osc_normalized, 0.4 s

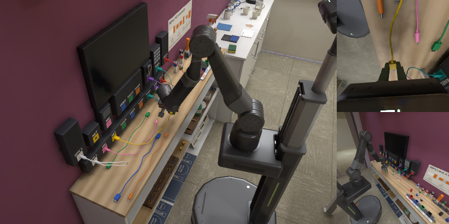R 467 -118 71, -4 -42 -91, 99 -11 0, 19. Base. Camera 202 1004 1113, 18 -72 -67, -97 -25 0

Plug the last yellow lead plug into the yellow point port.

[0.082, 0.190, 0.490, 0.004, -0.005, 0.406, 1.00, 0.000, 0.000, 0.000]
